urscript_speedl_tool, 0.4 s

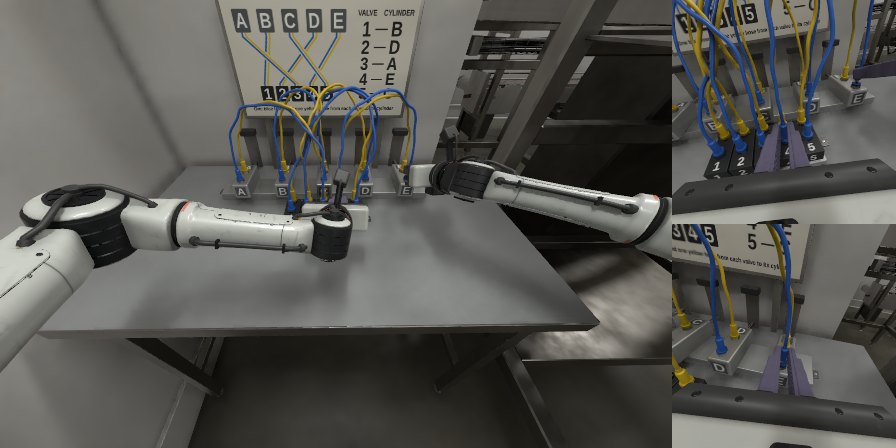R 215 324 579, -10 41 90, 99 0 11, 13. L 9 357 474, 7 42 91, 100 -1 -7, 13. Base. Head 0 43. Camera 438, 0 68 73, 100 0 0

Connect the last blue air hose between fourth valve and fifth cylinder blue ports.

speedl(in_tool([-0.035, 0.000, 0.018, 0.00, 0.00, 0.00]), a=5) # right
rq_move(240) # right
speedl(in_tool([-0.036, -0.001, 0.015, 0.00, 0.00, 0.00]), a=5) # left
rq_move(240) # left
set_base([0.000, 0.000, 0.000])
set_head([0.00, 0.00])
